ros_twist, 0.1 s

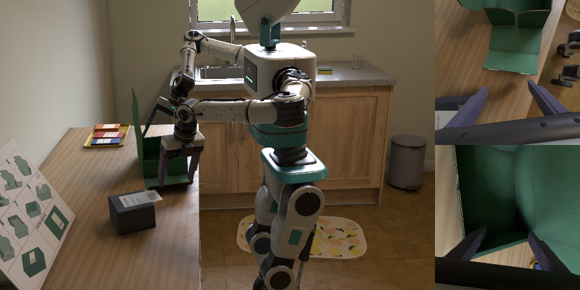R 500 -115 66, 51 13 -85, 86 -14 49, 96. L 458 294 76, 18 -26 -95, -94 -34 -8, 95. Base. Camera 562 1749 727, -15 -93 -35, -98 17 -2

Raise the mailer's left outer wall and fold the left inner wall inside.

right_twist: {linear: {x: 0.000, y: 0.000, z: 0.000}, angular: {x: 0.00, y: 0.00, z: 0.00}}
right_gripper: {position: 0.095}
left_twist: {linear: {x: 0.000, y: 0.000, z: 0.000}, angular: {x: 0.00, y: 0.00, z: 0.00}}
left_gripper: {position: 0.095}
cmd_vel: {linear: {x: 0.000, y: 0.000}, angular: {z: 0.00}}
